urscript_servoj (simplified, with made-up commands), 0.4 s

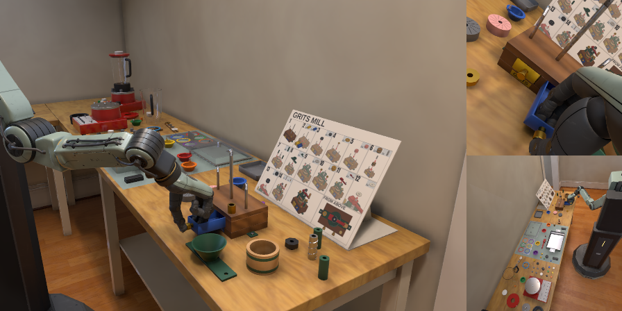R joints -35 30 70 30 -81 -57, 527 442 829, -2 -3 -100, -4 100 -3, 17, tips 20 36 148, 31 72 150, 9 72 149, -14 52 68. Torso joints 662. Base. Camera 1338 45 1327, -79 52 -33, 55 84 0
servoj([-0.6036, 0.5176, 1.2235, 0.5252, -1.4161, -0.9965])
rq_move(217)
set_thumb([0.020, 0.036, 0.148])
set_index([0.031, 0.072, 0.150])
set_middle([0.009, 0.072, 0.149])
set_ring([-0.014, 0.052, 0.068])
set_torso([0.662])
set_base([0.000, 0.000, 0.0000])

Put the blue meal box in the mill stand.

servoj([-0.6041, 0.5035, 1.2327, 0.5378, -1.3901, -0.9918])
rq_move(249)
set_thumb([0.022, 0.059, 0.141])
set_index([0.029, 0.061, 0.146])
set_middle([0.008, 0.062, 0.145])
set_base([0.000, 0.000, -0.0001])
